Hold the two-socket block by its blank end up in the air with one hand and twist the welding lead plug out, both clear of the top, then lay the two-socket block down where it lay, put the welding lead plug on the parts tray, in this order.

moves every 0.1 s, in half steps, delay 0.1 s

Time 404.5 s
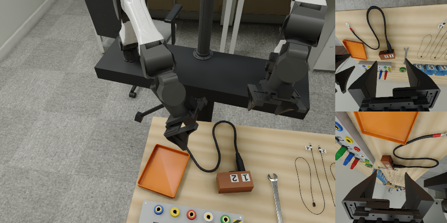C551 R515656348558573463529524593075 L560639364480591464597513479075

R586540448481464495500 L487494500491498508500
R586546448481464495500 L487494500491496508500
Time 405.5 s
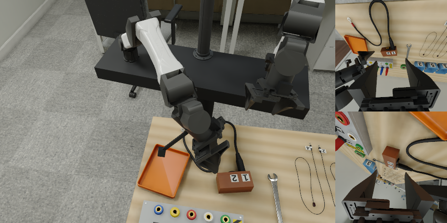C551 R532666336567566468509536593075 L558639364477588459597516479075

R537552475
R533546477498498496500
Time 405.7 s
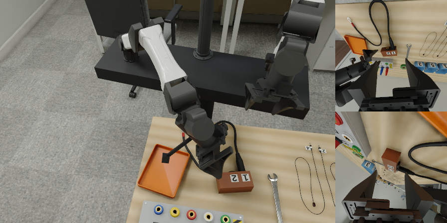C551 R534671334568565468509536593075 L558639364477588459597516479075

R529542482497500498500
R525540484
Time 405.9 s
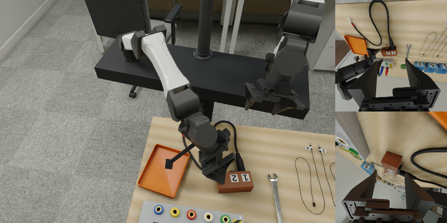C551 R537674332569565467509537592075 L558639364477588459597516479075

R524542486
R520544487
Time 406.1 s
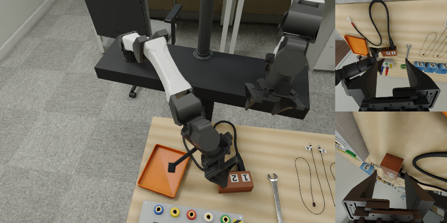C551 R539677331569564467509538592075 L558639364477588459597516479075

R516546489
R512538491
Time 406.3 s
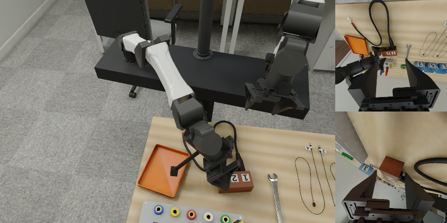C551 R540681330569564467509538592075 L558639364477588459597516479075

hold
R504516498502502501500
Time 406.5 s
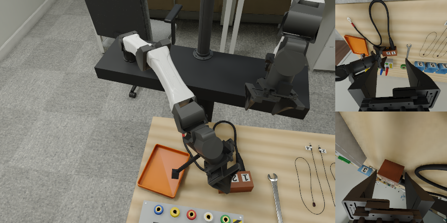C551 R540681329570564467509538592075 L558639364477588459597516479075

hold
R503522502503502502460
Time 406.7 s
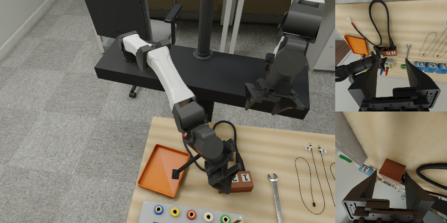C551 R540681329570564467509538592075 L558639364477588459597516479075

R502518501503500502460
R502516501502500501460
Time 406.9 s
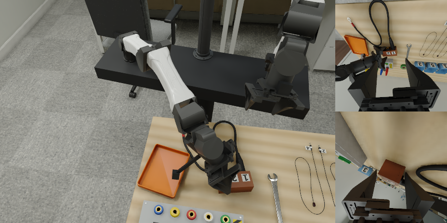C551 R540681329570564467509538592058 L558639364477588459597516479075

R501490508503502500460 L488500503496500502500
R492462524506504499490 L475504506
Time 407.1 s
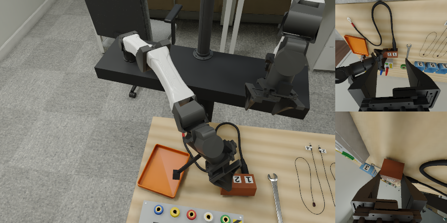C551 R541679329571562466510539592053 L558639364477588459596516479075

R487418533505502494490 L465506509494502501500
R491374531500502487490 L463508509494502501500
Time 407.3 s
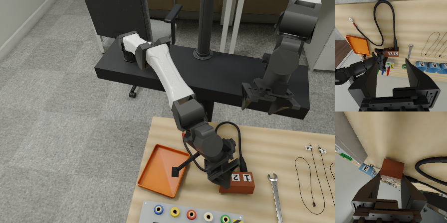C551 R538678332570565469511533594052 L554639365476588458596516478075

R489348534501500483500 L463510509494502501500
R478342541506502479500 L463512509
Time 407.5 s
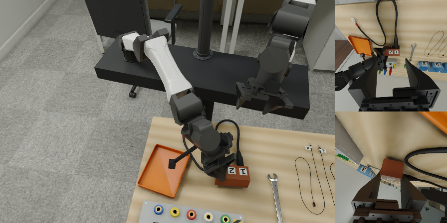C551 R536674337569567472513527595051 L550640366475587457596516477075

R471346544507502478500 L461514511496502499500
R470362542509502479490 L461516511
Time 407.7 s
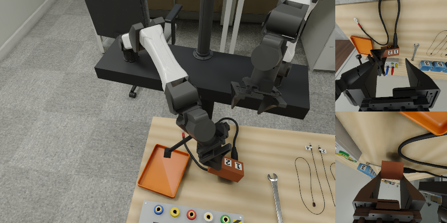C551 R531666343570567475516519597050 L547640367474586456596516476075

R477378543509502479490 L461520511498502499500
R483392542509500479490 L460522509498502499500
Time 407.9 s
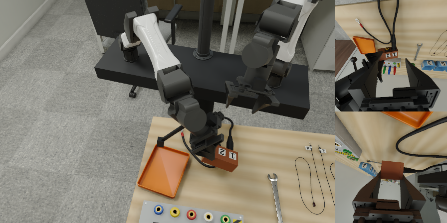C551 R528661346570567477518514597050 L544641368474586456595516475075

R493408532505498481500 L470520507
L485514503500500497500
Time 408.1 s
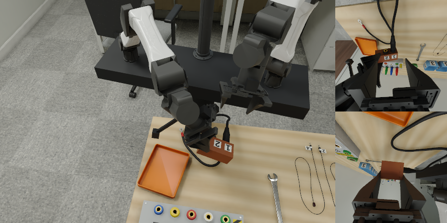C551 R525657351571567481520507598050 L539642369473585456595516473075

R513428503
hold
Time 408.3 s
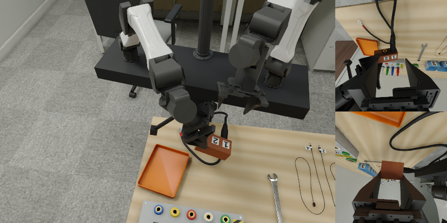C551 R524657352571568481520506598050 L539642369473585455595516473075

hold
hold
L496534492498500496470
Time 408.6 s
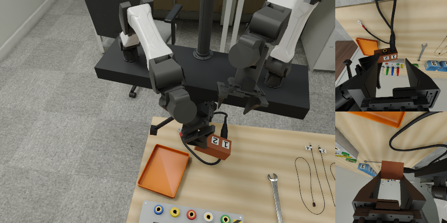C551 R524658352571568481520506598050 L539642369473585456595516473075

L493560487498502496500
L494576485498502496500
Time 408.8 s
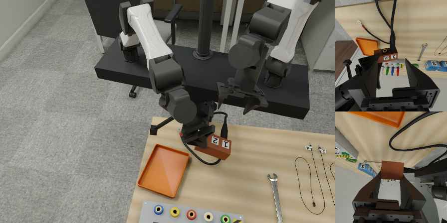C551 R524658352571568481520505598050 L539644369473585455595516473064

L495574484495504496500
L493566482
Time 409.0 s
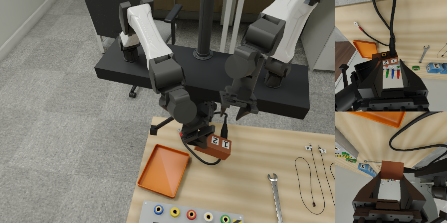C551 R524658352571568481520505598050 L538652367473585455595515472045

L493562482495504496500
L495556484
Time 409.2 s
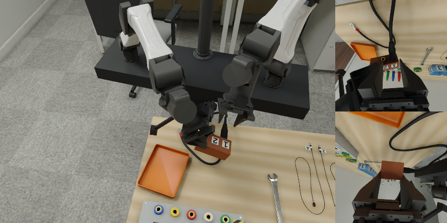C551 R524658352571568481520505598050 L537658365473584454595515471045

L499552484
L499544484
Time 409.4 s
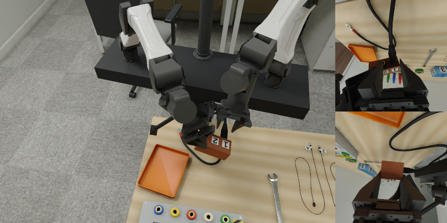C551 R524658352571568481520505598050 L536662363472584453594514470045

L501536486
L503524490
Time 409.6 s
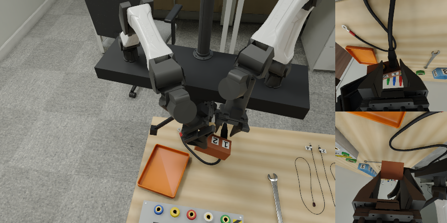C551 R524658352571568481520505598050 L535666362472584453594514470045

hold
hold
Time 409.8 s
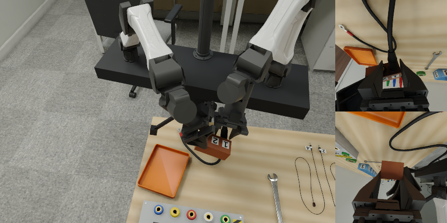C551 R524658352571568481520505598050 L535667361473584453594514470045

L507510498500500497460
R516424495 L507508498500500500460
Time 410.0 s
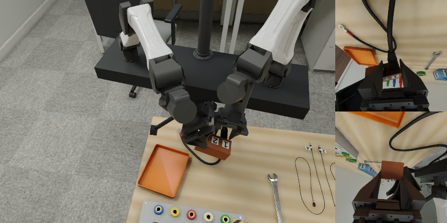C551 R524658352571568481520505598050 L535667361473584453594514470041

R515428491486496479500 L505494496502500514460
R514426488482494474500 L501476498505502529500
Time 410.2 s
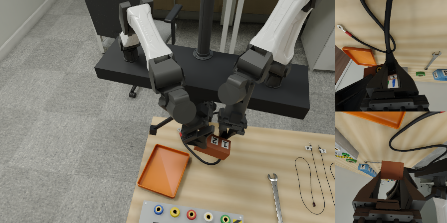C551 R524658352571567481521505598050 L535667361471584453594516470021

R513424490482492468500 L501464498507502540500
R510420490481490465500 L500458500509500545500
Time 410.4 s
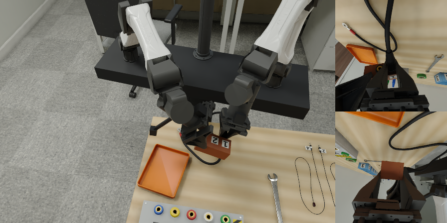C551 R524657352575563481521504598050 L536665361461581456591527470021

R509420492482490464500 L497458500510500546500
R506422492482490464500 L496458502512500547500
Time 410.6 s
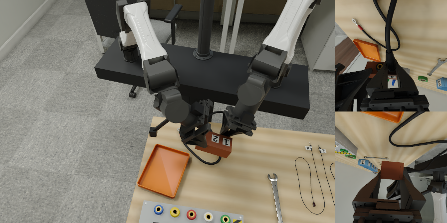C551 R524655352580557482520503598050 L536662362451577459587540471021

R506424495484490465500 L495460504512500547500
R505426496484490465500 L495462506513498545500
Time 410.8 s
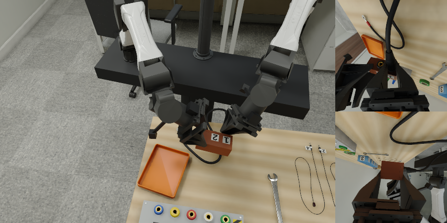C551 R523654352585550483519502598050 L536659362440571463580553473021

R504428498483490467500 L495464506513500545500
R504428498481490465500 L495466506513500545500
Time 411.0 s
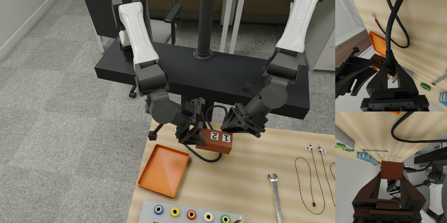C551 R523653353588545484518500598050 L536657362434566465575562475021

R505430496480492467500 L495468506511500544500
R505430496480492467500 L498468509511500544500
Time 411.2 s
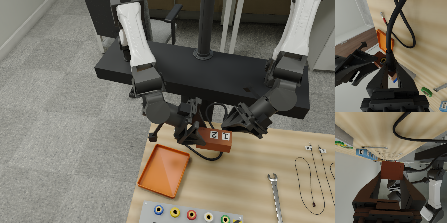C551 R523652353592536484517499598050 L536655363423556468563575479021

R504432495480492467500 L499470512513502545500
R502434494480494467500 L498472516514502544500
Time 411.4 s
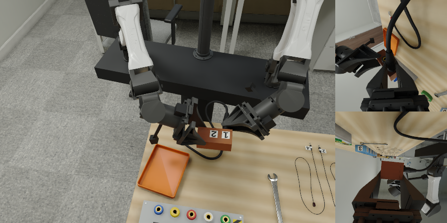C551 R523652353595528485516499599050 L536653363417546469553583481021

R499440494480496470500 L497476518517504543500
R496446492482496471500 L497480520517504543500
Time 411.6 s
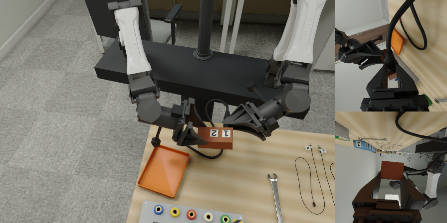C551 R523651353597520485516498599050 L536651364412536471542590485021

R496454489482498474500 L499478522518504542500
R496464489484498475500 L502480524516504538500
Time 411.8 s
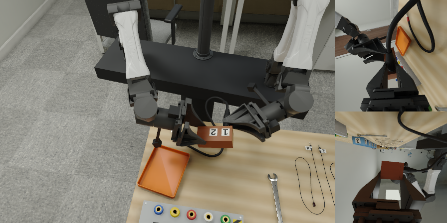C551 R523650353598513485516497599050 L536649364407525471529595488021

R494476488486500479500 L502486527516506532500
R494482485488502483500 L501490531516506525500
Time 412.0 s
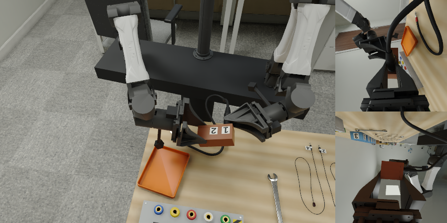C551 R524650353599507485515497599050 L536647365405515471519598490021

R492480481 L503490532512508517500
R494476478 L504492531507506508500
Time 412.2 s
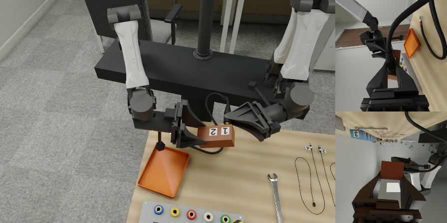C551 R523650353599504485515496599050 L537647367405512472514599494021

R492474468486502499500 L504496534503508500500
R491470460484502501500 L505498536502508494500
